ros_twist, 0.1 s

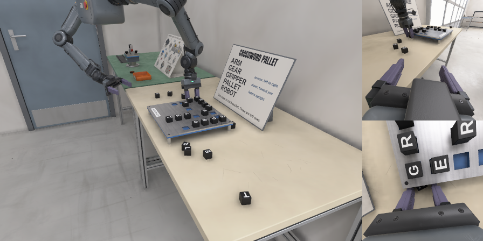R 244 -530 860, -6 -25 -97, -97 25 0, 44. L 1 -183 894, 34 -92 -18, -93 -31 -18, 94. Base. Camera -478 -1437 1324, 52 73 -45, 81 -58 -2

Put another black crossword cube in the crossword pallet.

right_twist: {linear: {x: 0.000, y: 0.000, z: 0.000}, angular: {x: 0.00, y: 0.00, z: 0.00}}
right_gripper: {position: 0.017}
left_twist: {linear: {x: 0.000, y: 0.000, z: 0.000}, angular: {x: 0.00, y: 0.00, z: 0.00}}
left_gripper: {position: 0.094}
cmd_vel: {linear: {x: 0.000, y: 0.000}, angular: {z: 0.00}}
